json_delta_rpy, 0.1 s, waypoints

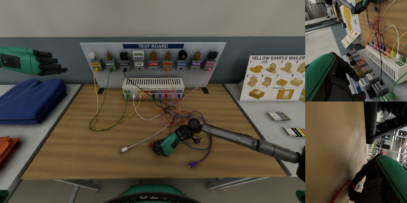R 324 -12 14, 33 74 -58, -93 37 -6, 2, tips 14 35 123, 16 60 125, 6 44 70, -9 40 62, -21 39 56. L 491 358 350, 83 -27 -49, 34 94 6, 12, tips 16 -28 124, 15 -65 126, 6 -43 74, -10 -40 66, -21 -39 59. Base. Head 0 43. Camera 109 0 567, 69 0 -73, 0 -100 0

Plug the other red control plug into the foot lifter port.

{"right": {"position": {"x": 0.1, "y": 0.1, "z": 11.9}, "rotation": {"roll": -0.2, "pitch": 0.1, "yaw": -0.9}, "grip": 0.00, "thumb": {"thumb_x": 3.1, "thumb_y": 18.6, "thumb_z": -7.1}, "index": {"index_x": 2.7, "index_y": -19.8, "index_z": -8.0}, "middle": {"middle_x": 0.0, "middle_y": 0.1, "middle_z": -4.9}, "ring": {"ring_x": -0.8, "ring_y": 0.4, "ring_z": -4.2}, "little": {"little_x": 0.0, "little_y": 0.1, "little_z": -2.6}}, "left": {"position": {"x": 0.2, "y": 0.1, "z": 0.2}, "thumb": {"thumb_x": 0.3, "thumb_y": 0.6, "thumb_z": 0.0}, "index": {"index_x": 0.7, "index_y": 0.0, "index_z": 0.0}, "middle": {"middle_x": 0.0, "middle_y": -0.1, "middle_z": 0.2}, "ring": {"ring_x": -0.1, "ring_y": -0.6, "ring_z": -0.5}, "little": {"little_x": -0.5, "little_y": 0.3, "little_z": 0.4}}, "base": {"forward": 0.0, "left": -0.6, "turn_left": 0.0}, "head": {"pan": -0.1, "tilt": -0.3}}
